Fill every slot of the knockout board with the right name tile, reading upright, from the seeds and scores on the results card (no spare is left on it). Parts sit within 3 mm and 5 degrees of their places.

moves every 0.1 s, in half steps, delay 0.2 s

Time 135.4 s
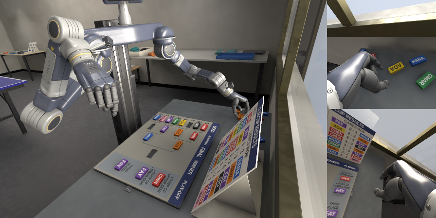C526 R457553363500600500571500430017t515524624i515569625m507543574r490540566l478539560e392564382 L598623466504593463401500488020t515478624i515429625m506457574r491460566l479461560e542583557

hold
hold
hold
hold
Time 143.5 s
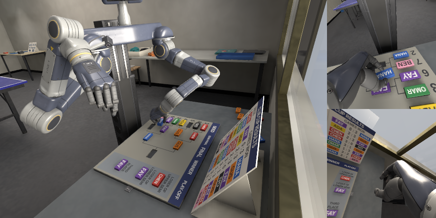C526 R457553362500600500571500430017t515524624i515569625m507543574r490540566l478539560e392563382 L484626468514593535593499464011t515472624i516436625m506455563r490457556l478459551e556572489

L470514508498508500500
L484514505500504500500
L492508503
L498502502
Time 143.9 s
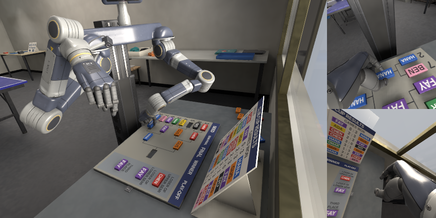C526 R457553363500600500571500430017t515524624i515569625m507543574r490540566l478539560e392563381 L472630471519593533588500452011t515472624i516436625m506455563r490457556l478459551e547576479

hold
hold
Lt502488497
hold
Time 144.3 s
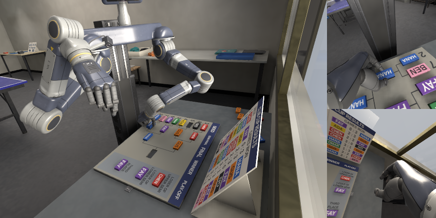C526 R457553363500600500571500430017t515524624i515569625m507543574r490540566l478539560e392563381 L471631471519592533587500451011t515472624i516436625m506455563r490457556l478459551e546576478

hold
L500500502500498500500
L500502502500496500500
L500504502
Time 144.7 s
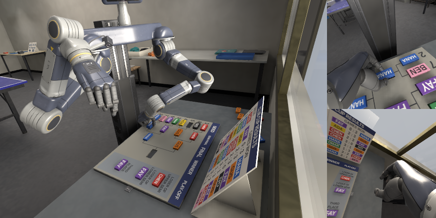C526 R457553363500600500571500430017t515524624i515569625m507543574r490540566l478539560e392564381 L471631471519592533587500451011t516472624i516436625m506455563r490457556l478459551e547576478

L500506502t500494499i500506499
L498506502t499500500i500501500
L498504502t500502500i500499500
Lt500503500i500498500
